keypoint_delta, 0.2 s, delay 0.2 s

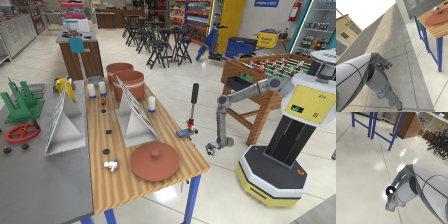R 420 1137 1084, -15 98 -10, -57 0 82, 14, tips 16 30 122, 18 74 123, 7 47 75, -11 45 66. L 684 455 472, 0 100 0, 70 0 72, 104, tips 9 10 133, 25 -112 135, 7 -113 135, -11 -113 131. Base. Camera 1481, 2 54 84, 100 -4 0

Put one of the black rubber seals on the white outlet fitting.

R499500500493501512509501489t500503499i500498500m500500500r500500500 L498500501501499500501499500 B507437500
